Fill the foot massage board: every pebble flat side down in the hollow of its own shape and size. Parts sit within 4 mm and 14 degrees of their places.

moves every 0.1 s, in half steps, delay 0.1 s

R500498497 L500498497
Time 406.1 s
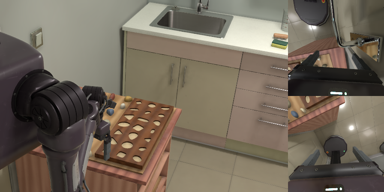C530 R470715522500600500581500441110e463691438 L379727590500600500419500559110e369691502

B501498500
R500500497 B504494502
B508488504
B512482506
B516476507
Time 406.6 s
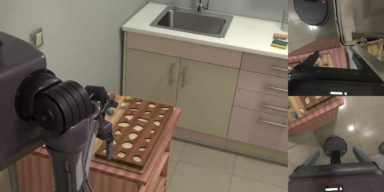C530 R475715523500600500582500442110e469691438 L383727590500600500418500558110e374691502

B520471509
B523466510
B526461512
B529457513
B532453514
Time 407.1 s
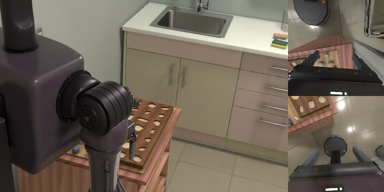C530 R493715525500600500584500445110e487691439 L399727588500600500416500555110e390691500

B534450515
B536447516
B537445517
B539443518
B539442518
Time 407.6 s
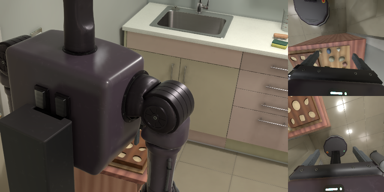C530 R524715530500600500587500450110e522691444 L426727587500600500413500550110e421691499

B540441518
B540442518
B540442518
B538443517
B537445517
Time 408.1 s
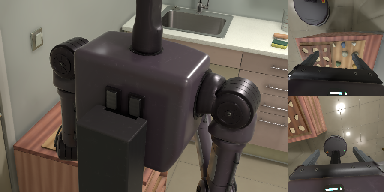C530 R557715537500600500590500457110e561691452 L456727588500600500410500543110e457691499

B536448516
B534451515
B531454514
B528457513
B525462512
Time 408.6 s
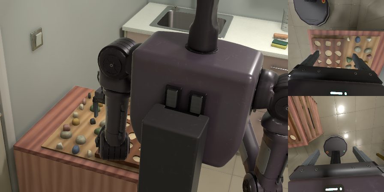C530 R586715545500600500592500462110e596691460 L481727590500600500408500538110e489691501

B522467510
B519472508
B515477507
B511483505
B508489503
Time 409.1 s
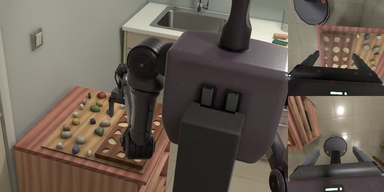C530 R602715551499600500594500465110e616691467 L496727592500600500406500535110e508691504

hold
B502498502
B505498504
B512497507
B518495509
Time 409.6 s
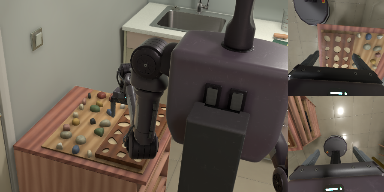C530 R603715553500600500594500466110e621691471 L497727592500600500406500533110e512691506

B523493512
B529491515
B533490517
B537490519
B541489522
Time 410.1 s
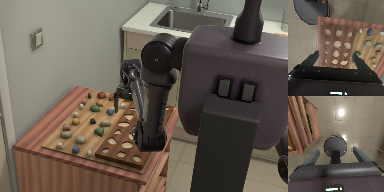C530 R609715570500600500596500472110e631691488 L501727603500600500404500528110e520691517

B545488524
B548487525
B550486526
B552485528
B554485529
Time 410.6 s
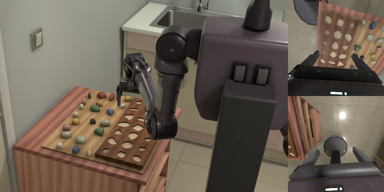C530 R614715595500600500598500481110e641691511 L503727618500600500402500519110e529691532

B556485529
B556485529
B555485530
B555486529
B554486528
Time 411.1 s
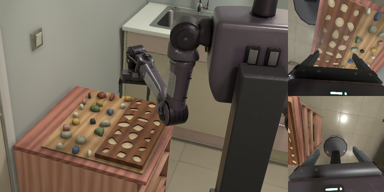C530 R617715629500600500600500493110e655691553 L504727639500600500400500507110e541691558

B552486527
B549486527
B546487525
B543488523
B539489520
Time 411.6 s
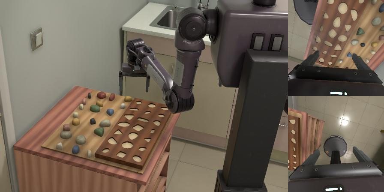C530 R616715655500600499600500502110e661691580 L503727654500600500400500498110e547691575

B535490518
B530492516
B525493514
B520494511
B515495508
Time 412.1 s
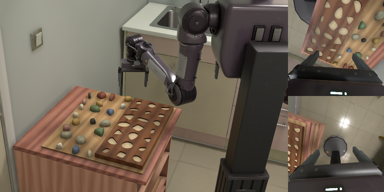C530 R614715672500600499600500508110e664691602 L501727664500600500400500492110e550691589

B510497505
hold
hold
hold
hold
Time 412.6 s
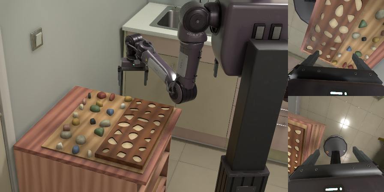C530 R614715675500600500600500510110e665691607 L501727666500600500400500490110e551691593

hold
hold
R503504500 L503502500
R503514498e498514501 L502512496e498514501
R504530495e498532501 L502528496e498532501
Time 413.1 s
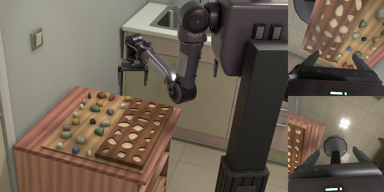C530 R614717676500600500600500510110e665692607 L501729666500600500400500491110e551692593

R502542496e498542501 L502542496e498542501
R502550499e500542500 L502550499e501542502
R502546499e500540500 L502546499e501540502
R503538498e498540501 L503538500e498540501
R503536498e497540502 L503536498e498540501
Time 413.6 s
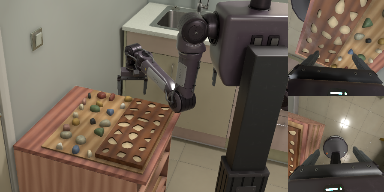C530 R614729676500600500600500510110e665704607 L501741666500600500400500490110e552704593

R503534498e497540502 L503534498e497540502
R500524497e495538506 L503522498e495538504
L502506499
R502500499
hold
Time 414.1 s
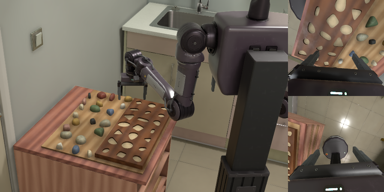C530 R614734676500600500600500510110e665711607 L501746666500600500400500490110e551711593

hold
hold
B501501500
L502500499 B509503500
B521506500
B527508500
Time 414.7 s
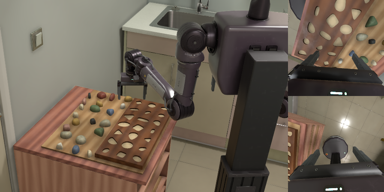C530 R613734677500600500600500510110e663711611 L500746667500600500400500490110e549711597

B524508500
B513504500
hold
hold
hold
